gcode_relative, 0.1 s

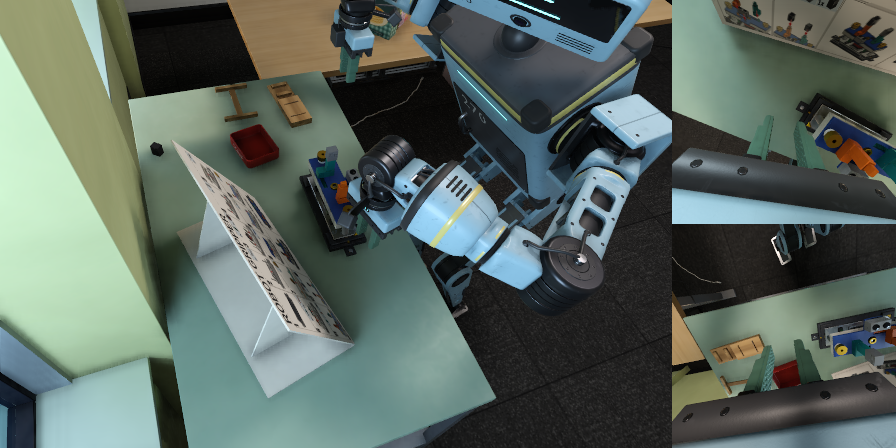R 377 -218 224, 1 0 -100, 12 99 0, 28. L 514 143 130, 0 -1 -100, 13 -99 0, 29. Base. Camera 864 533 874, -33 -48 -81, -88 46 9

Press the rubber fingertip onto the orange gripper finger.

M100 (base) 6.5 -2.0 2.3
